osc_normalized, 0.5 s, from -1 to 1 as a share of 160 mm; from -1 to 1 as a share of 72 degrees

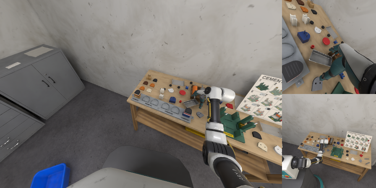R 588 -328 91, 0 0 -100, 96 29 0, 96, tips 15 -12 123, 21 104 125, 4 106 125, -13 107 122, -29 103 103. Base. Camera 76 11 687, 64 13 -76, 19 -98 -1

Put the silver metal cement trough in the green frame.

[0.140, 0.125, -0.023, 0.000, 0.000, 0.000, -0.69, -0.003, 0.051, 0.003, 0.002, -0.054, 0.006, 0.000, -0.063, 0.000, 0.003, -0.072, 0.000, 0.006, -0.038, 0.017, 0.000, 0.000, 0.000]
